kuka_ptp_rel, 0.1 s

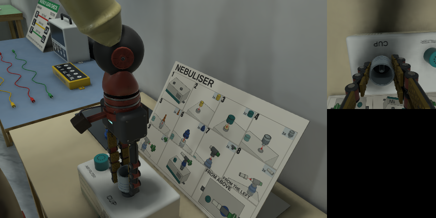R joints 19 -3 40 115 1 27 -20, 402 -126 132, 0 0 -100, 0 100 0, 40. Torso joints 252. Camera 198 -529 550, 52 70 -49, 81 -59 1

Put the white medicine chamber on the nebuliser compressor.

PTP_REL {A1 -0.01, A2 0.46, A3 0.16, A4 -0.31, A5 -0.09, A6 -0.21, A7 0.13}
GRIP(58.0)
